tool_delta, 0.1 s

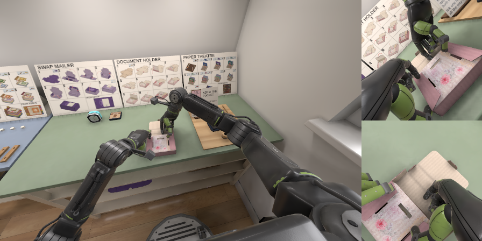R -81 489 395, -5 78 -62, -47 53 71, 40, tips 15 9 115, 15 84 116, 6 44 74, -10 40 66, -21 39 59. L -158 484 331, 4 97 23, -16 23 -96, 40, tips 15 -9 115, 15 -84 116, 6 -44 74, -10 -40 66, -21 -39 60. Base. Head -12 44. Camera 1315, 0 70 72, 100 0 0

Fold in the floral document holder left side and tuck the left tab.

R498502505502500501506t500500500i500512500m500500500r500500500l500500500 L500500501500500500499t502499499i500500500m500500500r500501500l499500500 B500500500
